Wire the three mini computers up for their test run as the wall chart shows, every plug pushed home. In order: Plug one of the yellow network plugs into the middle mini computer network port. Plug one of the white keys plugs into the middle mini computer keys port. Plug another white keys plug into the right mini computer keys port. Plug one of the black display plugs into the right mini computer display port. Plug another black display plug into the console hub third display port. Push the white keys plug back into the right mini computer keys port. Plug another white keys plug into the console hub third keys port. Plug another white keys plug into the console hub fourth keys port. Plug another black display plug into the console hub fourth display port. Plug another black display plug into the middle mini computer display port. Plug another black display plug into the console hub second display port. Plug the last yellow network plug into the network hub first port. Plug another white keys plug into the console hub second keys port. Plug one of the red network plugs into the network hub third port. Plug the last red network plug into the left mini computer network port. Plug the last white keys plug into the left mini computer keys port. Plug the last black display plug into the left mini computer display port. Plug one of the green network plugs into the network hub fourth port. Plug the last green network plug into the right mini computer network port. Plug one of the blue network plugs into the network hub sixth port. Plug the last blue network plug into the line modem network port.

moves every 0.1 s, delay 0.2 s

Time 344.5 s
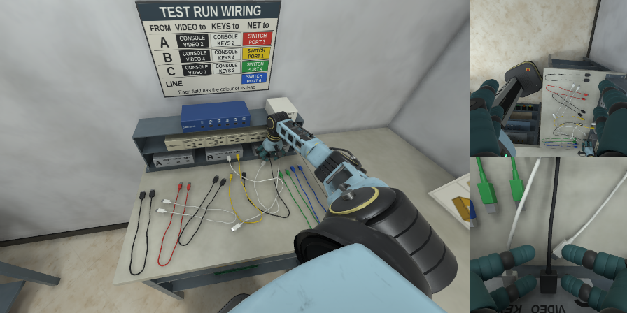C545 R542649394499600503402500481025t519479609i519520609m481521609r481479609e570588321 L378518271500600500477500597112t519566631i519434631m481434631r481566631e415500215 E462545

R477493461498505500500
R461500465497508500500
R452506471497509500500
R454513479497507500500
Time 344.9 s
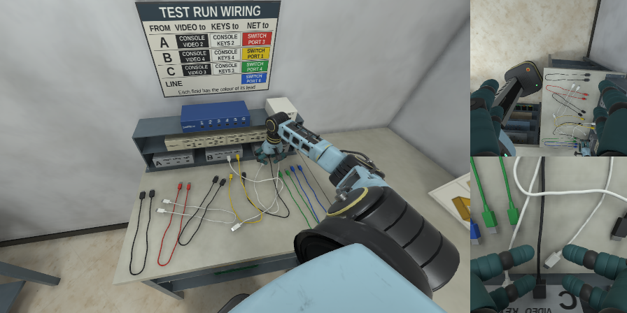C545 R538645383500600503401500484026t519479609i519521609m481522609r481478609e578587317 L378518271500600500477500597112t519566631i519434631m481434631r481566631e415500215 E462545

R462517485498505500500
R475519490
R485517493
R493511496
